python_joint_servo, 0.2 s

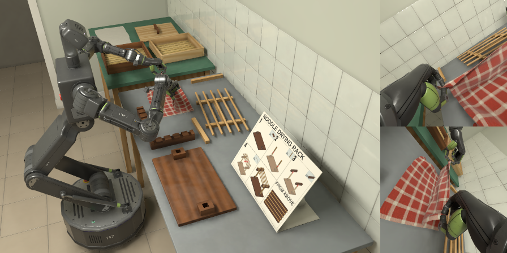R joints 61 34 -55 109 62 -67 -18, 509 -42 96, 38 0 -93, 25 96 10, 0, tips 17 35 106, 20 49 107, 7 45 63, -10 43 56, -22 42 51. L joints 69 73 -78 124 29 -39 69, 518 231 104, 41 -22 -89, -88 15 -44, 0, tips 17 -37 106, 19 -51 108, 6 -45 63, -10 -43 56, -22 -42 51. Torso joints 328. Base. Camera 61 -1750 1166, 24 77 -59, 95 -32 -3
right.servo_j([1.065, 0.591, -0.965, 1.899, 1.081, -1.165, -0.309])
right.gripper.move(0.000)
right.move_thumb(0.017, 0.035, 0.106)
right.move_index(0.020, 0.049, 0.107)
right.move_middle(0.007, 0.045, 0.063)
right.move_ring(-0.010, 0.043, 0.056)
right.move_little(-0.022, 0.042, 0.051)
left.servo_j([1.200, 1.267, -1.356, 2.157, 0.507, -0.688, 1.196])
left.gripper.move(0.000)
left.move_thumb(0.017, -0.037, 0.106)
left.move_index(0.019, -0.051, 0.108)
left.move_middle(0.006, -0.045, 0.063)
left.move_ring(-0.010, -0.043, 0.056)
left.move_little(-0.022, -0.042, 0.051)
torso.move(0.328)
base.move(0.000, 0.000, 0.000)

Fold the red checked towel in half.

right.servo_j([0.985, 0.627, -0.987, 1.997, 1.004, -1.139, -0.252])
right.move_thumb(0.019, 0.043, 0.102)
right.move_index(0.022, 0.041, 0.102)
left.servo_j([1.058, 1.317, -1.344, 2.229, 0.269, -0.661, 1.355])
left.move_thumb(0.018, -0.046, 0.102)
left.move_index(0.021, -0.043, 0.103)
left.move_middle(0.006, -0.044, 0.063)
left.move_little(-0.021, -0.041, 0.051)
